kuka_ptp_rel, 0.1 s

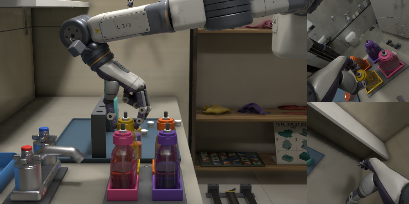R joints 83 50 -50 105 -115 100 -137, 568 -260 393, 0 0 -100, 100 0 0, 96, tips 15 -12 123, 21 106 124, 4 106 125, -13 107 122, -28 104 102. L joints 79 58 -90 67 97 -116 -166, 474 476 130, 0 0 -100, 100 5 0, 28, tips 26 -22 124, 23 -68 125, 6 -62 124, -10 -43 56, -22 -42 51. Torso joints 719. Base. Camera 244 1483 377, 16 -97 -19, -99 -17 0

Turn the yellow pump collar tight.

L: PTP_REL {A1 -1.16, A2 -0.08, A3 2.26, A4 -3.89, A5 5.02, A6 0.16, A7 8.30}
L: GRIP(13.1)
L: SET_thumb({thumb_x -1.3, thumb_y 0.6, thumb_z 0.0})
